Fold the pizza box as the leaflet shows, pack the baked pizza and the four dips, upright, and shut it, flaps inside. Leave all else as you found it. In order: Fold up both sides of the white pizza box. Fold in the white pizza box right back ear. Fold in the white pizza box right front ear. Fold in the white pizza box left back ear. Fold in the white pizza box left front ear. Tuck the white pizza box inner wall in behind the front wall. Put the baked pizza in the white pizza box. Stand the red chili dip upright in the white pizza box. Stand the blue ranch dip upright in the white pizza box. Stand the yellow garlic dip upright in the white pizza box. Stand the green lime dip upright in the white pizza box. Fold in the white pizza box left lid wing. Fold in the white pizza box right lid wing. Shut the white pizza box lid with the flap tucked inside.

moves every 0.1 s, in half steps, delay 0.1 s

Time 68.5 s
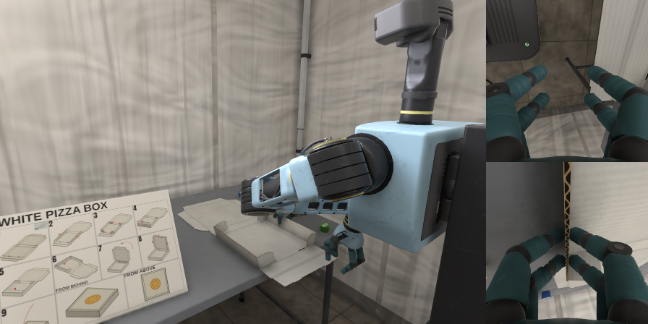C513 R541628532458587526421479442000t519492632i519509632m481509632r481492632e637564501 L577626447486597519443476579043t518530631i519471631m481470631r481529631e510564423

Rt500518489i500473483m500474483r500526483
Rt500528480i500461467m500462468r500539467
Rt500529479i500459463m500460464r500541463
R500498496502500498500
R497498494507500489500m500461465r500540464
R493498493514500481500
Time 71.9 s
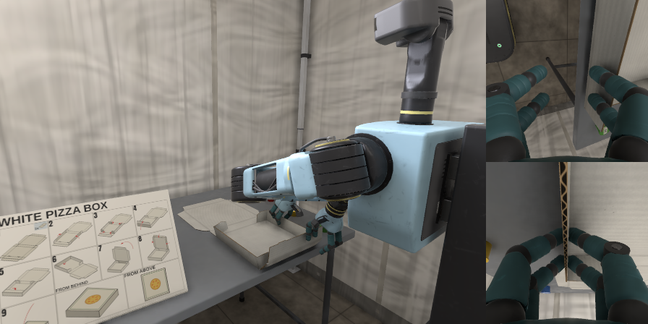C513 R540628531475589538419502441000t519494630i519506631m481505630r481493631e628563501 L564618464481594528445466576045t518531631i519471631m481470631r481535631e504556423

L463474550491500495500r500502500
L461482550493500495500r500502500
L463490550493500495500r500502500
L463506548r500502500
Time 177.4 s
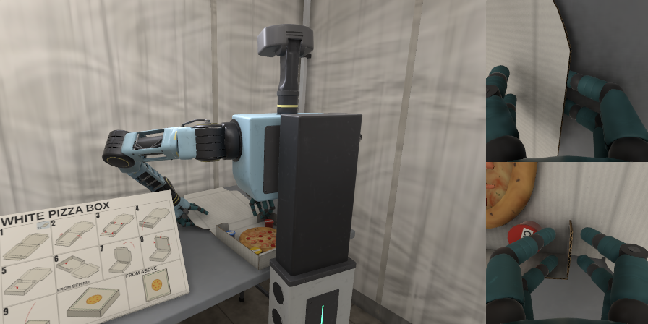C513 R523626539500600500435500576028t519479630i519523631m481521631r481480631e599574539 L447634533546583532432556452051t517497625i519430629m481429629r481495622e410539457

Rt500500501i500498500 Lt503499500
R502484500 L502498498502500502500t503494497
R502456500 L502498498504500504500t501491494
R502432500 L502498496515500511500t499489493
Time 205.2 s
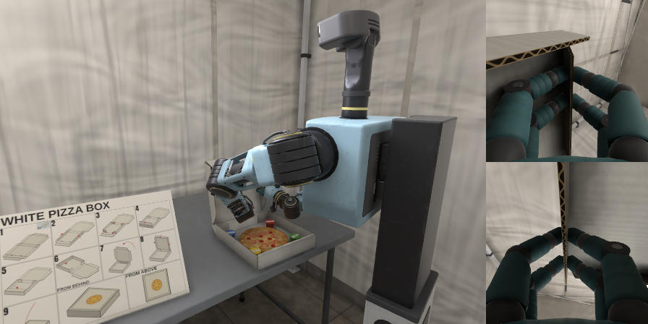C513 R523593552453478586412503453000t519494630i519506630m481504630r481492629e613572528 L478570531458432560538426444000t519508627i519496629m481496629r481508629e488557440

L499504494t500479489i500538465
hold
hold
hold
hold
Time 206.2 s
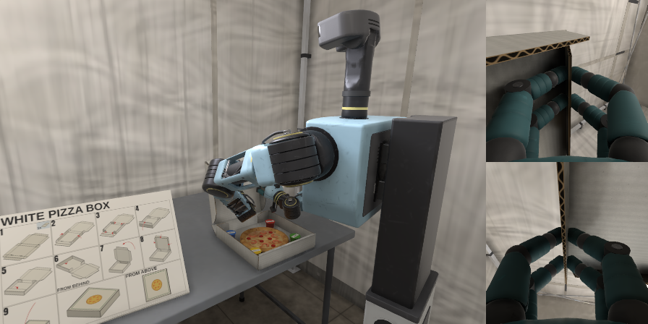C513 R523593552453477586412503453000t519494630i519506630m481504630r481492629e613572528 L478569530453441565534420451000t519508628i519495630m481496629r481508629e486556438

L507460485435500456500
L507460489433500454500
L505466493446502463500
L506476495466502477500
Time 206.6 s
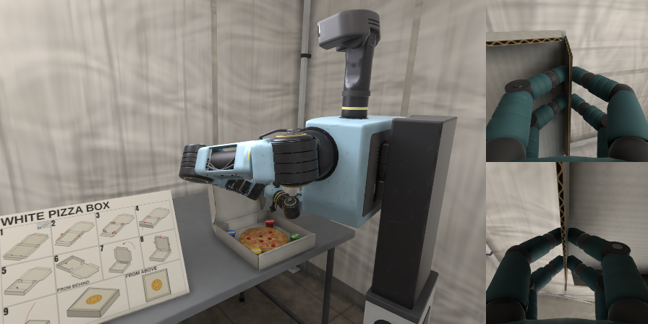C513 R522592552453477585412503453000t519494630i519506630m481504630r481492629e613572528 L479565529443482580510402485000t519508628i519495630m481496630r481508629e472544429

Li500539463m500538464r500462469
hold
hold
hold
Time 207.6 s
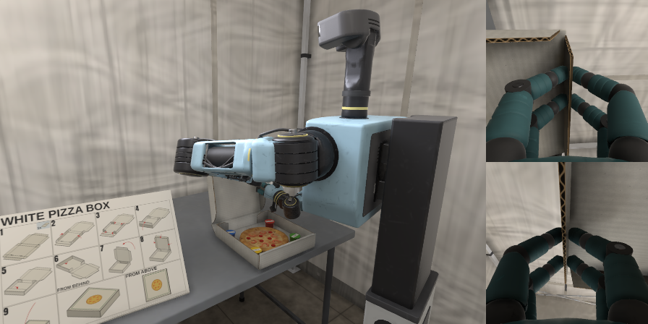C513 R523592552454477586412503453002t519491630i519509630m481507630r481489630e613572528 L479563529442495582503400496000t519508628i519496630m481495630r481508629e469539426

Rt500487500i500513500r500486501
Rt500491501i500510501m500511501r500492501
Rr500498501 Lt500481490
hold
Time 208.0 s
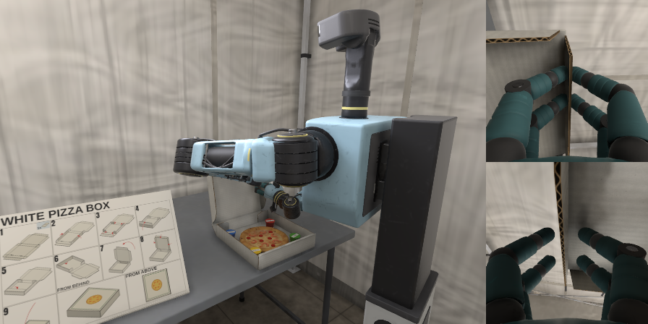C513 R523592552454477586412503453026t519479631i519520631m481520630r481478631e613572528 L479563529443494582503400495000t519508628i519495630m481496630r481508629e469539426

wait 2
R518492474t500494500i500506500m500506500r500494500
R535486450t500483500i500518500m500518500r500482500
R554484440498498498500t500471500i500529500m500529500r500471500 Lm500539463
R567486449494498499500t500470500i500531500m500531500r500469500e547482503
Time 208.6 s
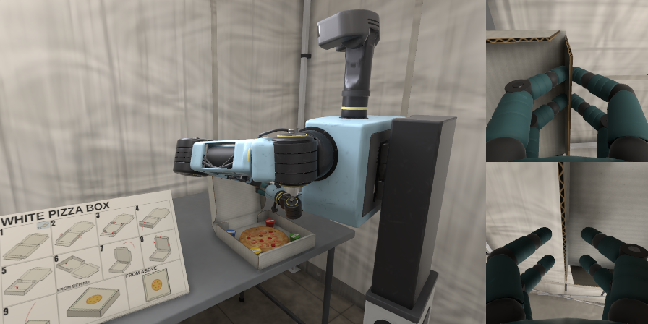C513 R525592549454478586412503453037t519473632i519526632m481526631r481474631e615572528 L479563529443494582503400495000t519508628i519496630m481496630r481508629e469539426

R585494484485494493500t500479499e574454513
R596504521475490490500
R586512556462486484500i500505499 L504498496498498500500
R562514576451484477500 L505496491
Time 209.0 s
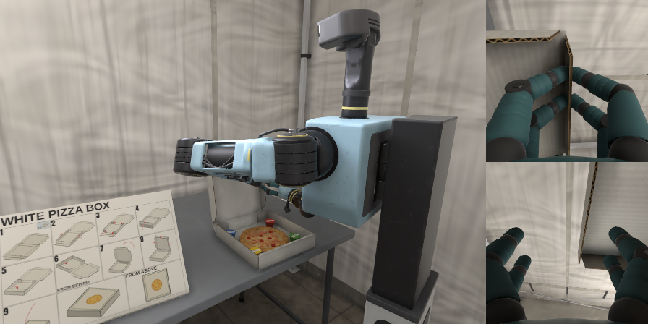C513 R537591545450486585414502450095t519444631i519555632m481555631r481445632e626566529 L479563529443494582503400495000t519508628i519496630m481496630r481508629e469539426

R521512594443482467500 L509494487496498498500e498486500
R486512604434478460500m500501500 L508492483496500498500i501539462r501463470e496484496
R466508606432476459500 L510490481496500498500e498488498
R458500601434472458500 L512492479
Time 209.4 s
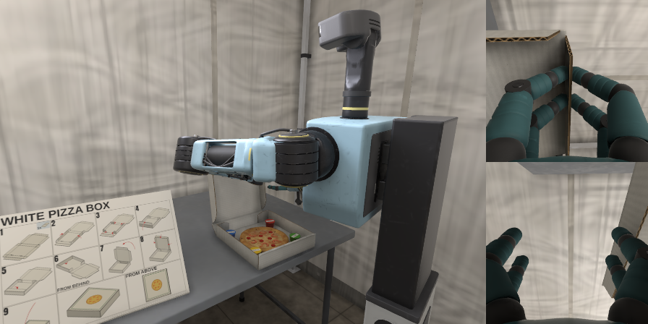C513 R543595560443520580419500442098t519443631i519557631m481556631r481443631e640548531 L481563527442497582502400497000t519508628i519496630m481496630r481508629e468537426

R456488587442464460500 L516494476
R455478575450456463500 L518494474
R454466565458446464500 L519496470504500504500
R452460559464438463500 L521496468507500505500
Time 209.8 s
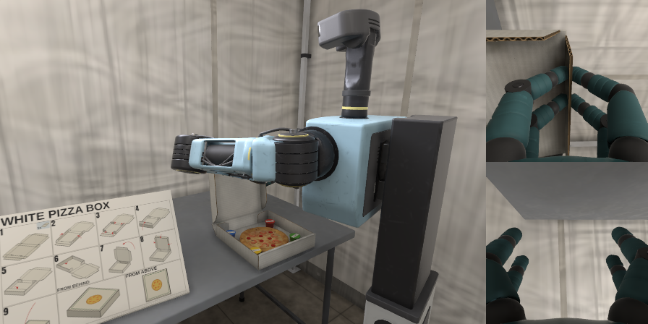C513 R537597576441559556430497429098t519443631i519557631m481557631r481443631e641540532 L483562524443498582501400499000t519508628i519496630m481496630r481508629e467537425

R447456549468430463500 L521498468509498505500
R443452534468420463500 L523498468509498505500
R441448510468416465500 L521498470509498507500t499482491i501539462m501539462r501463470
R441446476471418471500 L517498472507500507500
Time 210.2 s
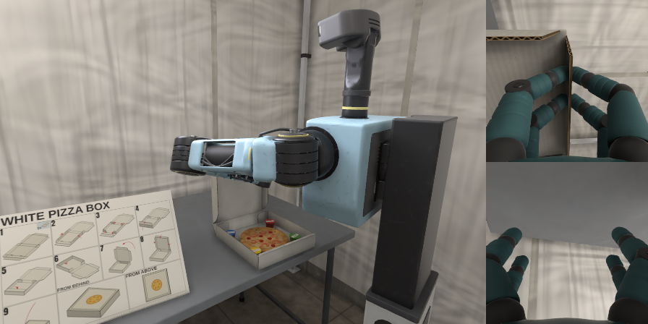C513 R529592585444580521458494410098t519443631i519557631m481557631r481443631e628539538 L486561519442494581503400495000t519508628i519496630m481496630r481508629e467538424

R442446445474426478500 L514500477507500505500
R442450423478434482500 L512500481506500503500
R439460410485446487500 L511500485504500504500
R432474406489464491500e421484496
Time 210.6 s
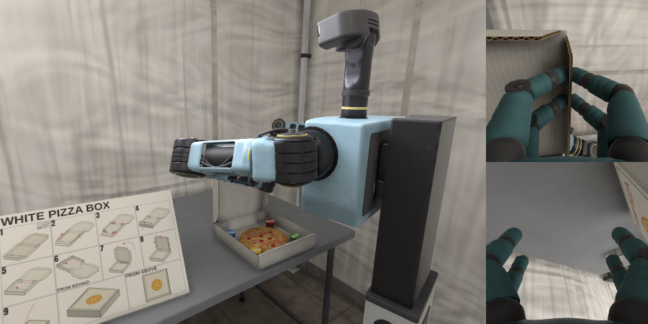C513 R519583579454588484498482402098t519443631i519557631m481557631r481443631e606538542 L489561516443489581506401491000t518508628i519496630m481496629r481508629e467539424

R428484407493480495500e441488494
R429494409 L502498496500498502500
R440498422
R463498447
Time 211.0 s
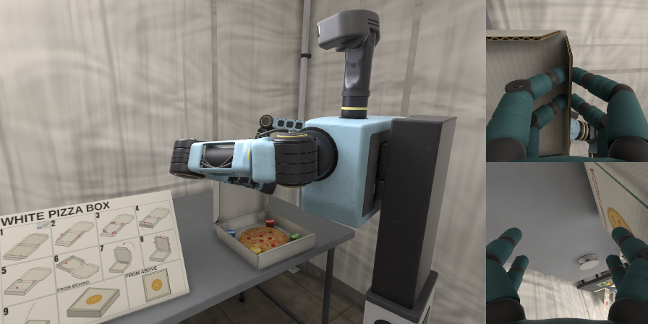C513 R508580564462588473513476404098t519443631i519557631m481557631r481443631e596536541 L489561515443488581507401490000t518508628i519496630m481496629r481508629e467539424

hold
hold
hold
hold
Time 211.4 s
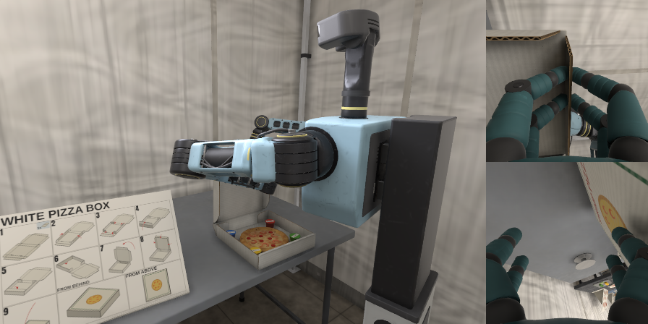C513 R503580558462588473513476404098t519443631i519557631m481557631r481443631e594536540 L489561515443488581507401490000t518508628i519496630m481496629r481508629e467539424

Lt500490496i500526482m500526482r501477487
Lt500499500i500503499m500503499r500498499
Lt500502500i500498500m500498500r500502500
Lt500504500i500496500m500496500r500504500
Lt500510501i500486500m500486500r500509501
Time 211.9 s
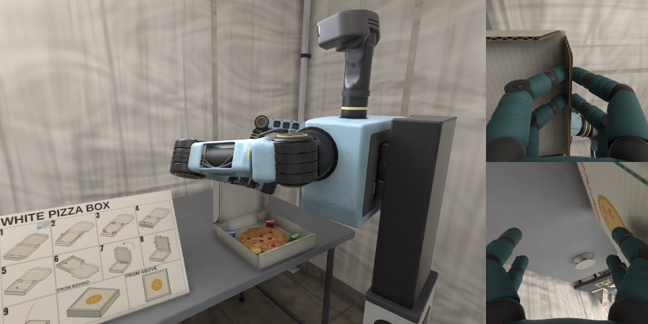C513 R503580558462588473514476404098t519443631i519557631m481557631r481443631e594536540 L489561515443488581507401490000t518510629i519494631m481494630r481510629e467539424

Lt500520502i500477500m500477500r500519501
Li500481501m500481501r500519501
Lt501509501r500513500
Ri500501500 Li500496500r500504500
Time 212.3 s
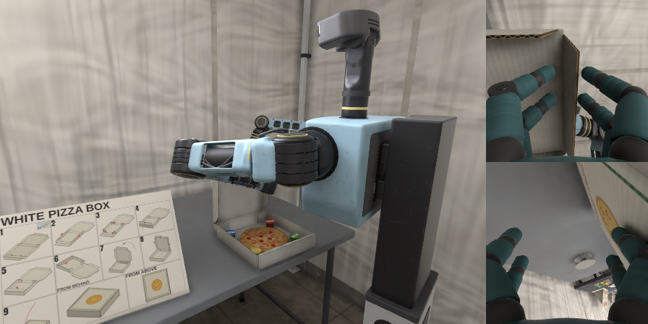C513 R503580558462588473513476404097t519443631i519556631m481557631r481443631e594536540 L489561515442488581507401490034t518527630i519476631m481476631r481525631e467539424

hold
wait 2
Ri500502500
hold
hold
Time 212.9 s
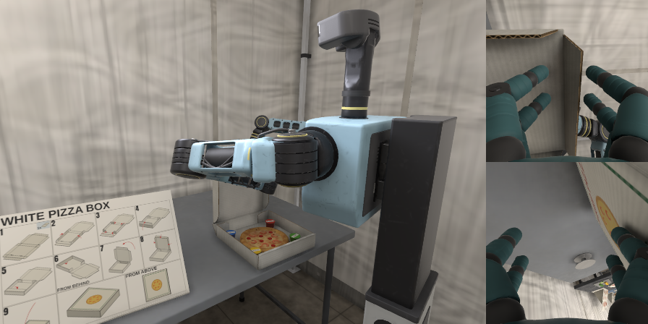C513 R503580558462588473513476404097t519443631i519557632m481557631r481443631e594536540 L489561515442488581507401490040t519528631i519472631m481472631r481529631e467539424

Ri500502499
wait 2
L523506468500500496500t500511500i500488500m500488500r500511500
L546514441497498490500t500523500i500477500m500477500r500523500
L562528434491492467500t500534500i500466500m500466500r500533500e509532505
L563540444485486445500t500527501i500470500m500470500r500530500
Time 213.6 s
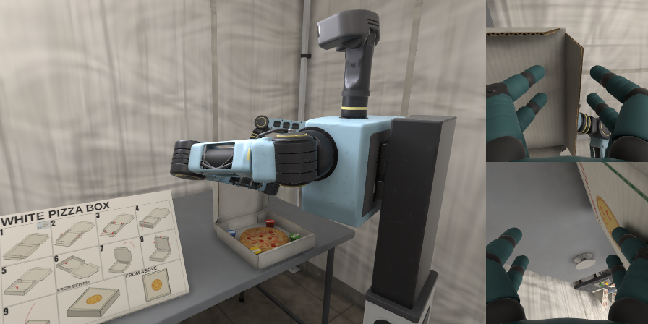C513 R503580558462588473513476404098t519443631i519557631m481557631r481443631e594536540 L492562511442489581505401491057t519537631i519464631m481464631r481536631e467541424

L560548460481482428500t500516500
L559552468478480420500t500507500i500490499
L556554472476478416500
Ri500502500 L555554470475478414500
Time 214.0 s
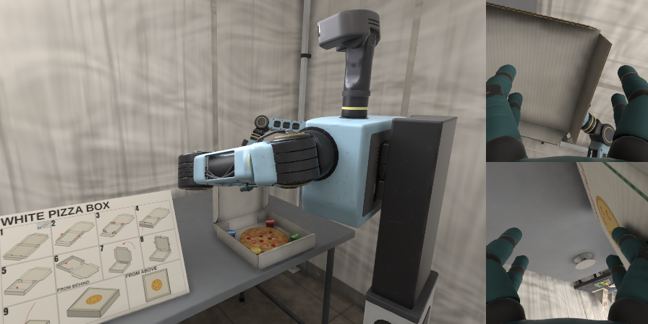C513 R503580558462588473513476404098t519443631i519557631m481557631r481443631e594536540 L502570504437519575471404499112t519564632i519435632m481435632r481565631e471549426

L555556468475478412500
L559558466475476412500
L561558462476472418500
L562556456477468426500
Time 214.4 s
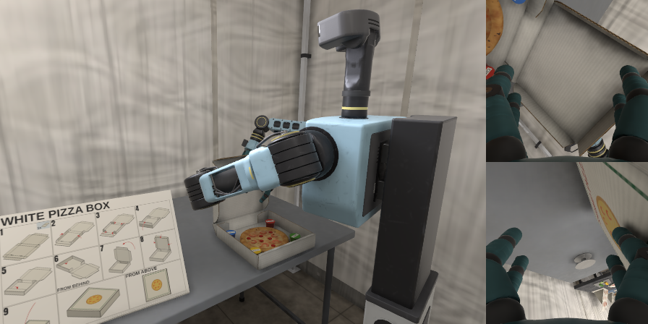C513 R503580558462588473513476404098t519443631i519557631m481557631r481443631e594536540 L511581499447558562428430505112t519566632i519434631m481434631r481566631e476562425

L567556447476464438500e550560499
L570556439477458448500e535528511
L578558432475454454500e518496524
L581558426474450456500e511484527
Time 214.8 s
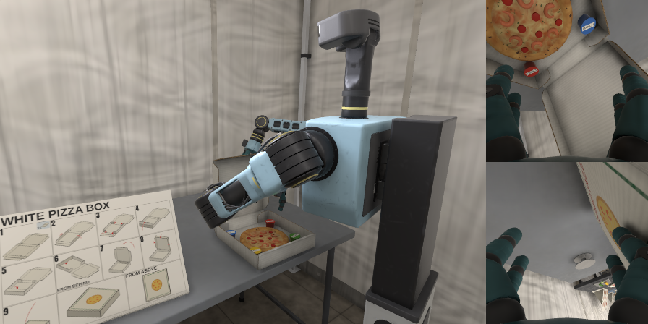C513 R503580558462588473514476404098t519443631i519558631m481557631r481443631e594536540 L522591491464583543407463495112t519566632i519434631m481434631r481566631e484572425

Ri500501499 L581560420472448457500e514496519
L582562418470446457500e515508509
L582562418470446457500e510510501
L581564420470448457500e501508494
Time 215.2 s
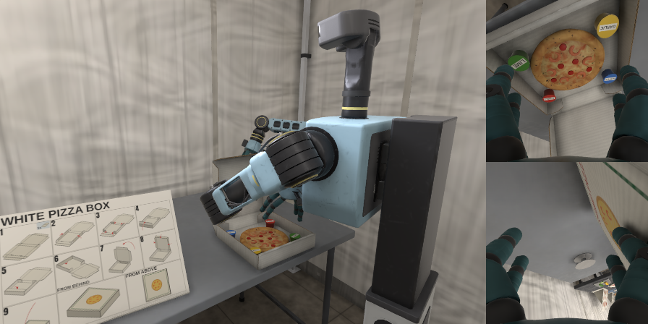C513 R503580558462588473513476404098t519443631i519557631m481557631r481443631e594536540 L536601478477595522406484471112t519566632i519434631m481434631r481566631e486571428

L570568431474454462500e493502491
L555574444479464470500e485498487
L531584465486476479500e483494488
L511590485e486500485
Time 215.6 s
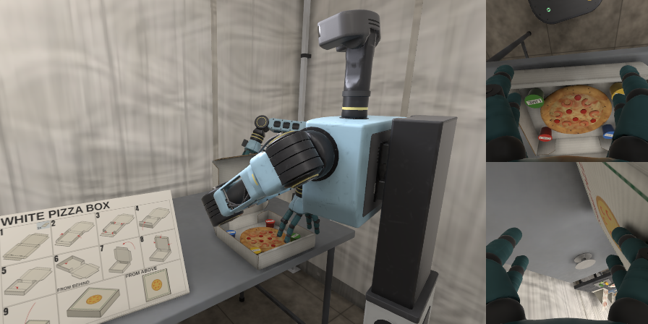C513 R503580558462588473513476404098t519443631i519557631m481557631r481443631e594536540 L549613466494600504415497448112t519566632i519434631m481434631r481566631e487572428

Ri500502500 L494578503
L487558513
L487534513
hold
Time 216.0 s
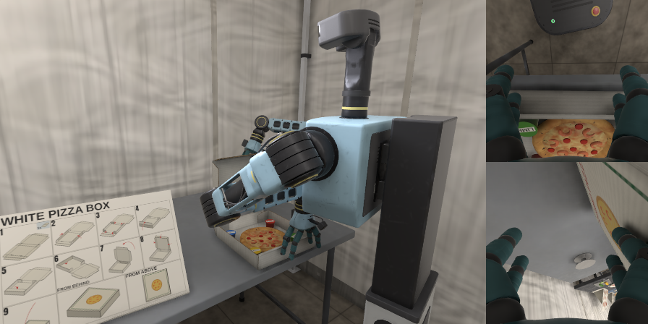C513 R503580558462588473513476404098t519443631i519557631m481557631r481443631e594536540 L550626465499600500418499443112t519566632i519434631m481434631r481566631e485572426

hold
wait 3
Ri500501500
L498500500m500500499
hold
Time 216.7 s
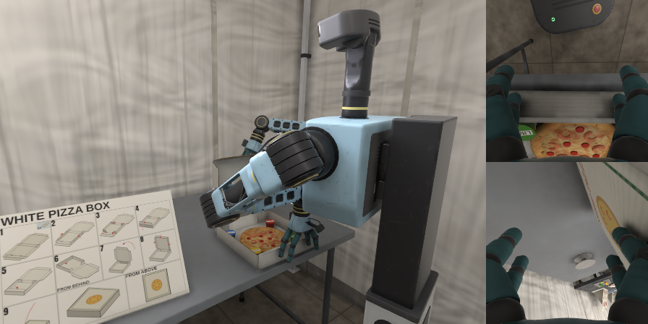C513 R503580558462588473513476404098t519443631i519557631m481557631r481443631e594536540 L549628467500600500417500444112t519566632i519434631m481434631r481566631e485572425

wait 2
R500542496502500498500
R500584496504500498500 Lm500499500
R499618494504500496500
R501626494504500496500
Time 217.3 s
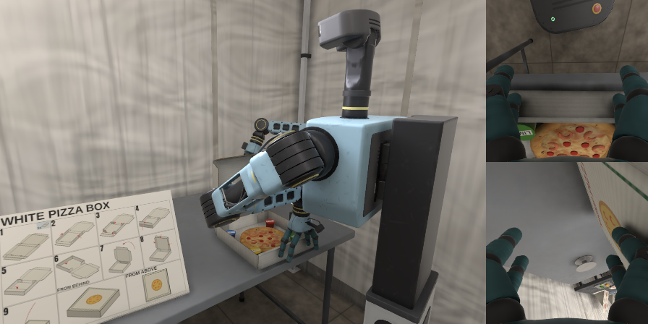C513 R503586558462589473513477404098t519443631i519557631m481557631r481443631e593538540 L549628467499600500417500444112t519566632i519434631m481434631r481566631e485572425

R501626492506500495500
R499622490506498497500e484542485 Lm500499500
R497610488510490501500
R494594484513478505500i500502499
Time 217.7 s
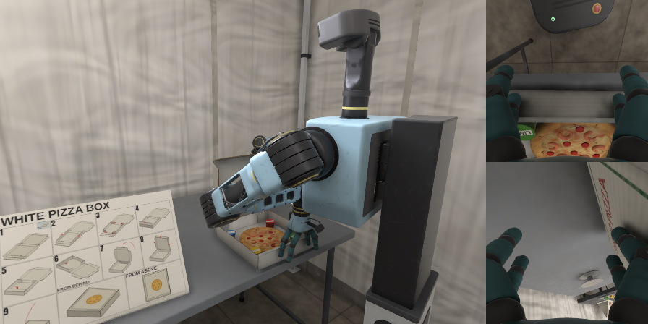C513 R503606557465590475513478403097t519443631i519556631m481557631r481443631e591546538 L549628467499600500417500444112t519566632i519434631m481434631r481566631e485572425

R494570480515470509500
R495546472515468509500
R499518468513468509500i500505499
R504498463513470509500
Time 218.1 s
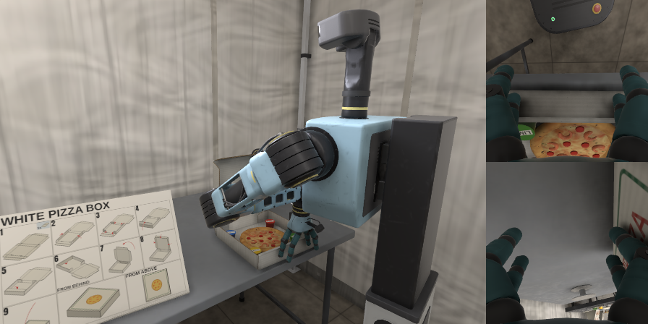C513 R502619555465591476527485405094t519443631i519554632m481557631r481443631e589551536 L549628467500600500417500444112t519566632i519434631m481434631r481566631e485572425

R508488461511474509500i500508498
R514486458509478507500i500509498
R516486458509480505500i500510498 Lr500499500
R516486456507480505500i500510498
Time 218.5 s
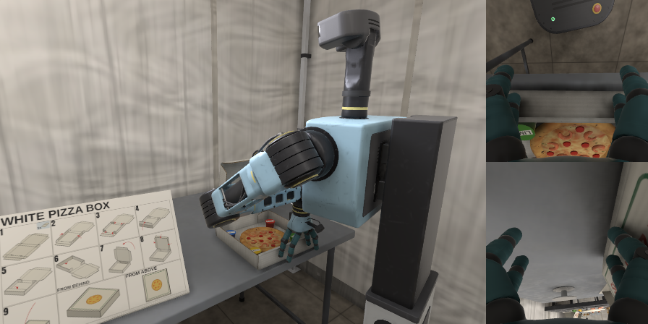C513 R503619550465591477542493409094t519443631i519553632m481557631r481443631e593551537 L549628467500600500417500444112t519566632i519434631m481434631r481566631e485572425

R518480458507480505500i500511497
R518474456507482505500
R523468451504486504500i500512497e531484509 Lm500501500
R527468445502488502500e533480509
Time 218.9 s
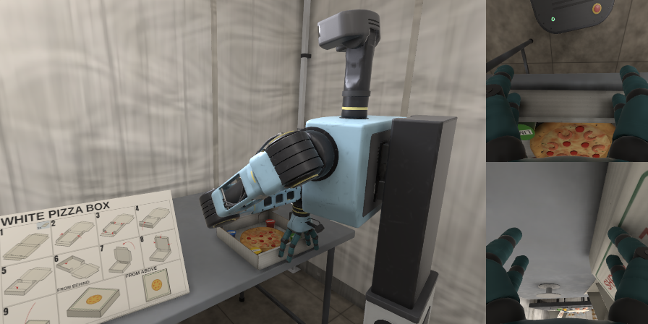C513 R505616544464591477551498414093t519443631i519552632m481557631r481443631e598550539 L549628467500600500417500444112t519566632i519434631m481434631r481565631e485572425

R532466441i500517496 Lr500501500
R536468440498494498500i500518495
R538468440494496497500i500515495
R536470442491498495500
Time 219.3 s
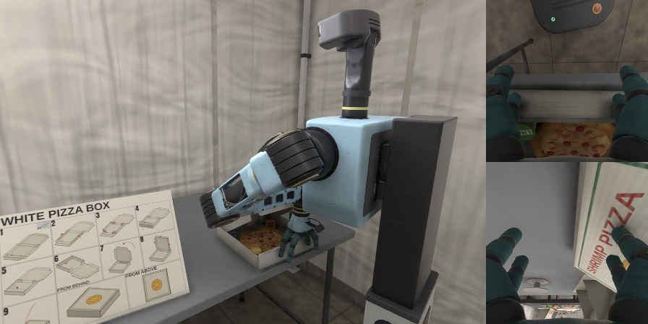C513 R510610535465591476556500417100t519443631i519559631m481557631r481443631e604547540 L549628467500600500417500444112t519566632i519434631m481434631r481566631e485572425

R526478457i500506498
Ri500502500
R505494489i500499501 Lm500499501
Ri500497501
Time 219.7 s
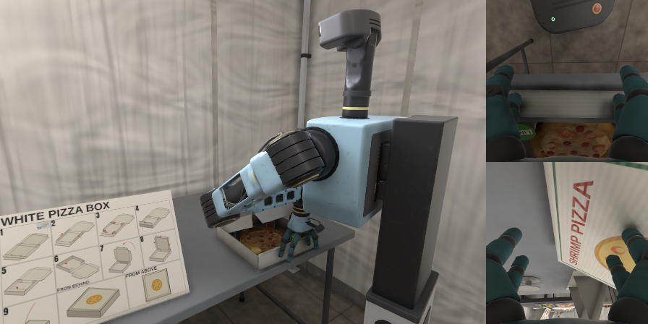C513 R515606528467590473556496418108t519443631i519567628m481557631r481443631e609546540 L549628467500600500417500444112t519566632i519434631m481434631r481566631e485572425

Ri500496502 Lr500499501
Ri500494502
Ri500493502 Lm500501500
Ri500493502
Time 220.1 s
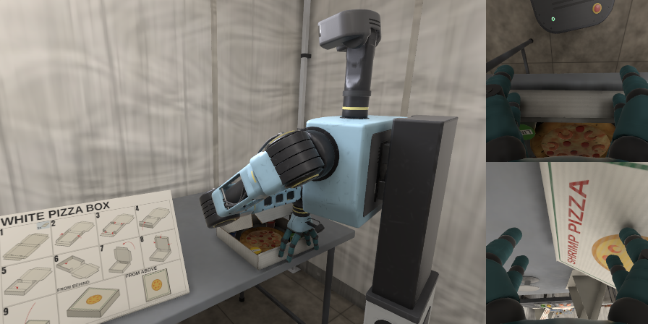C513 R515606528467590472557495418105t519443631i519564630m481557631r481443631e609546540 L549628467500600500417500444112t519566632i519434631m481433632r481566631e485572425

R498500498i500494501 Lm500501499r500499500
Ri500495501
Lm500501500
Lm500501500
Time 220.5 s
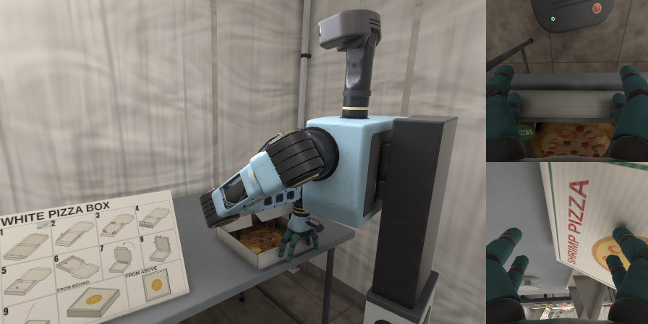C513 R515606528467590472556495418098t519443631i519557631m481557631r481443631e609546540 L549628467499600500417500444112t519566632i519434631m481434631r481566632e485572425

hold
hold
R502508496493500495500 L509492485504500502500
R501518494489500491500 L518482474506500503500
R505530489483500488500 L519470468508500503500
